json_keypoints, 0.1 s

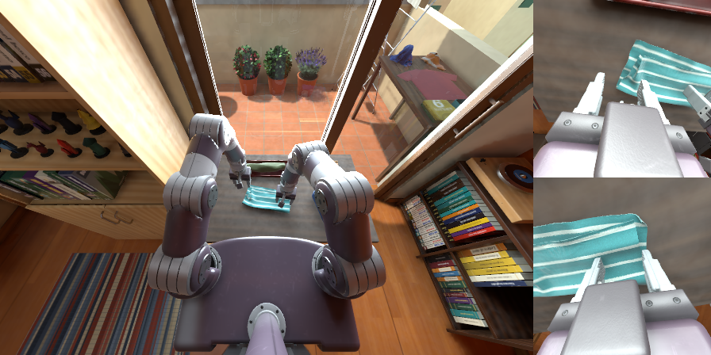R 420 -93 23, -1 2 -100, -17 -99 -2, 62. L 478 123 105, 0 0 -100, -8 -100 0, 55. Base. Head 0 57. Camera 13 0 895, 54 0 -84, 0 -100 0
{"right": {"points": [421.0, -95.6, 142.6, 426.9, -52.5, 23.3, 413.0, -133.8, 21.9]}, "left": {"points": [477.5, 123.6, 225.0, 474.7, 85.8, 105.0, 481.0, 160.9, 104.9]}, "base": [0.0, 0.0, 0.000], "head": [0.000, 1.001]}

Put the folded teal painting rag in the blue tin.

{"right": {"points": [420.4, -95.6, 139.7, 426.5, -52.6, 20.5, 412.5, -133.9, 19.0]}, "left": {"points": [477.2, 123.7, 225.0, 474.5, 85.9, 105.0, 480.9, 160.9, 104.9]}, "base": [0.0, -0.1, 0.000], "head": [-0.002, 1.001]}
